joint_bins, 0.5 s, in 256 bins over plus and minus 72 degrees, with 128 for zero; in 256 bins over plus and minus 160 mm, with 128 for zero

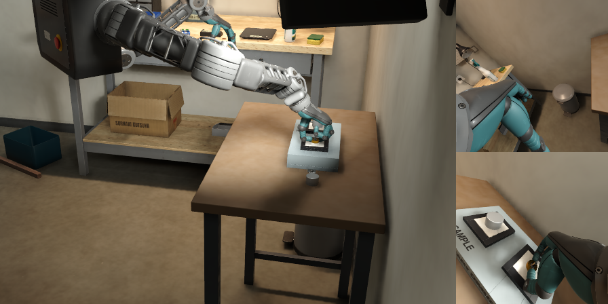R joints 59 82 -82 105 42 -53 73, 514 -494 55, -1 0 -100, 87 -50 -1, 8, tips 18 31 106, 18 64 108, 7 43 66, -10 40 59. L joints 39 15 -20 98 15 -94 21, 632 187 187, 0 0 -100, -100 0 0, 96, tips 15 12 123, 21 -106 124, 4 -106 125, -13 -107 122. Torso joints 381. Base. Camera -580 -1599 740, 52 74 -42, 82 -57 1

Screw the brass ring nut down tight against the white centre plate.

130 102 135 111 134 64 199 0 128 128 128 128 128 128 128 129 126 128 129 127 128 128 128 128 128 128 128 255 128 128 128 128 128 128 128 128 128 128 128 128 128 128 128 128
